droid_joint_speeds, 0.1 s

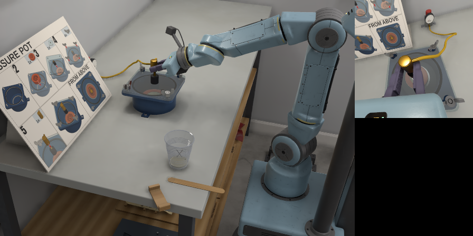R joints 28 -9 29 124 -34 -2 -141, 526 24 135, 91 0 -42, 0 -100 0, 21. Torso joints 256. Camera 132 1173 732, 22 -81 -55, -96 -29 3

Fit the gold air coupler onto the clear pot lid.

[0.22, -0.03, 0.19, 0.09, 0.09, -0.11, -0.01, 1.00, 0.000]
